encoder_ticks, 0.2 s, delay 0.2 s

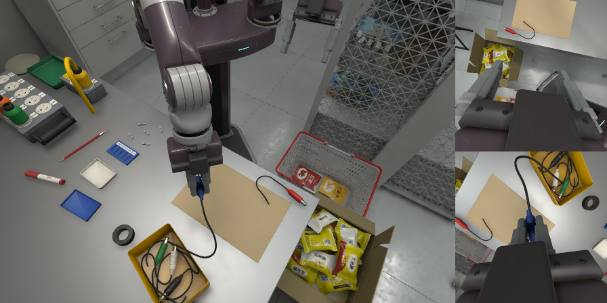R joints 1 39 10 70 -8 45 8, 618 -223 218, 27 -10 -96, -9 -99 8, 17. L joints 6 -6 8 129 51 36 -98, 404 125 318, 42 -41 -81, -78 -62 -9, 94. Torso joints 763. Camera 861 -242 693, -53 19 -83, 34 94 -1
2064,2492,2160,2850,1962,2557,2139,17,2120,1976,2142,3512,2625,2458,933,94,763

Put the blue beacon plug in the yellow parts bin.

2097,2524,2143,2802,1911,2594,2233,0,2120,1976,2142,3512,2624,2458,933,94,763
